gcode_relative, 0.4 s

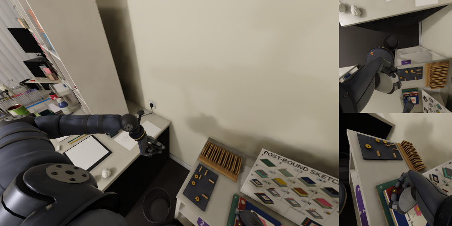R 359 -220 43, 1 0 -100, 83 55 0, 12, tips 18 28 107, 18 65 108, 7 44 66, -10 42 59, -22 41 53. L 388 235 305, 33 -81 -49, 19 -45 87, 17, tips 15 -31 125, 24 -62 126, 6 -63 125, -10 -40 66, -21 -39 60. Base. Camera 125 41 809, 67 37 -64, 48 -88 0

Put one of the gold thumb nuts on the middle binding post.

T1 G91 G1 X0.1 Y0.2 Z12.0 A0.0 B0.0 C0.0 S12.0
T1 M100 (thumb) -1.0 0.2 -0.1
T1 M100 (middle) 0.0 -0.3 4.3
T1 M100 (ring) 0.1 0.5 2.1
T1 M100 (little) 0.0 -1.2 3.0
T2 G91 G1 X0.0 Y0.0 Z0.0 A0.0 B0.0 C0.0 S16.5
